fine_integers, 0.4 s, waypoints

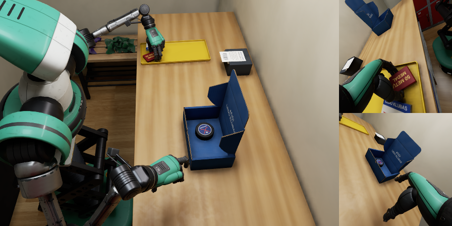R 421 -265 1024, 17 10 -98, 80 57 20, 96, tips 15 -12 123, 24 102 126, 6 106 126, -10 40 66, -21 39 59. L 390 490 879, 1 0 -100, -46 89 -1, 52, tips 15 -11 125, 24 -78 126, 6 -78 125, -10 -40 65, -22 -39 59. Base. Camera 398 -630 1775, 4 63 -78, 100 -6 0
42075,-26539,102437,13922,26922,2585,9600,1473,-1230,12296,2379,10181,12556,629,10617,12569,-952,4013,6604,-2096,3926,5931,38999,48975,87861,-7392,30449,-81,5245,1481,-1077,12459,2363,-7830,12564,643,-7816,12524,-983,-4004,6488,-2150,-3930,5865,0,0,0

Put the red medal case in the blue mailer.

42105,-26498,102428,13923,26925,2577,9599,1485,-1159,12383,2408,10588,12396,624,10583,12562,-956,4015,6610,-2162,3955,5939,38998,48981,90085,-7397,30464,-146,3666,1581,-2677,12259,2297,-7179,12468,643,-7016,12324,-981,-4000,6055,-1993,-3929,5484,7,-1,0
